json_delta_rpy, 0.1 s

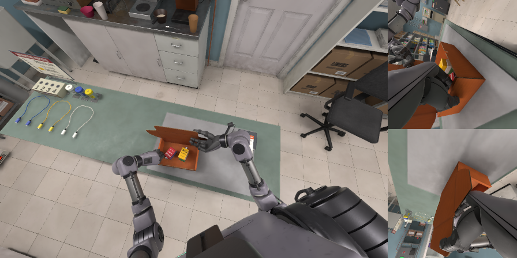R 394 -108 252, 66 74 13, -16 31 -94, 68, tips 15 5 124, 24 88 125, 5 88 125, -11 40 66, -27 38 59. L 430 116 74, 48 -32 -81, 54 84 -1, 8, tips 15 -34 125, 21 -56 126, 5 -57 125, -11 -40 66, -27 -38 60. Base. Camera 211 -23 869, 33 -15 -93, -42 -91 0

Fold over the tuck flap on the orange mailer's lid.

{"right": {"position": {"x": -2.8, "y": 2.2, "z": -2.6}, "rotation": {"roll": -2.6, "pitch": -3.9, "yaw": 0.1}}, "left": {"position": {"x": 0.2, "y": -0.4, "z": -0.6}, "grip": 0.00, "thumb": {"thumb_x": 1.1, "thumb_y": -6.2, "thumb_z": -3.2}, "index": {"index_x": 0.0, "index_y": 2.4, "index_z": -2.0}, "middle": {"middle_x": 0.0, "middle_y": 3.5, "middle_z": -2.0}, "ring": {"ring_x": 0.0, "ring_y": 0.0, "ring_z": -1.0}}}
